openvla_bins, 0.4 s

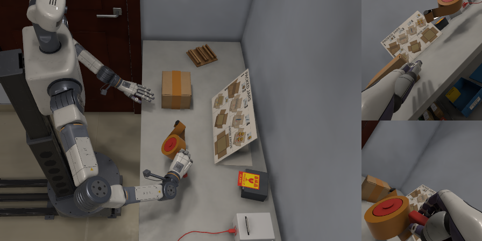R 5 161 1557, 17 -11 98, 46 -87 -17, 15, tips 25 28 125, 20 61 124, 4 55 123, -10 43 112, -19 36 96. L -244 -102 1913, 26 62 74, -94 -2 35, 29, tips 55 -104 74, 27 -143 96, 5 -153 102, -17 -145 98, -40 -123 85. Base. Camera 1550, 7 -58 -81

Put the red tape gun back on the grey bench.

124 128 137 164 143 168 0 128 128 128 128 128 128 128 128 128 128 128 128 128 128 128 128 128 128 128 128 128 77 128 128 128 128 128 128 128 128 128 128 128 128 128 128 128 128 128 128
